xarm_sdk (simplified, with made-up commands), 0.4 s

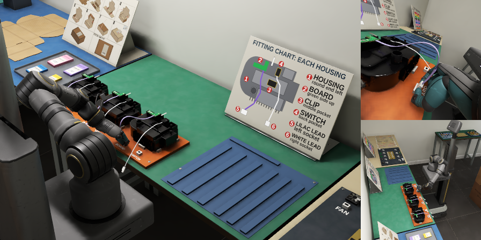R 362 279 21, 44 -5 -90, -2 -100 4, 3, tips 15 27 89, 16 49 90, 5 38 53. Base. Camera -512 -936 1079, 57 61 -55, 73 -69 -1
arm.set_servo_cartesian([362.2, 279.4, 21.1, 177.4, -26.1, 0.0])
arm.set_gripper_position(36)
arm.move_thumb(15.3, 27.4, 89.2)
arm.move_index(15.5, 48.6, 90.5)
arm.move_middle(5.2, 38.2, 53.0)
base.move(0.0, 0.0, 0.0)

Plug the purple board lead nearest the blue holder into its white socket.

arm.set_servo_cartesian([364.0, 278.6, 13.5, 177.0, -26.0, 1.4])
arm.set_gripper_position(0)
arm.move_thumb(16.7, 48.3, 77.8)
arm.move_index(20.0, 28.2, 76.2)
arm.move_middle(5.3, 37.9, 53.1)
base.move(0.0, -0.1, 0.0)
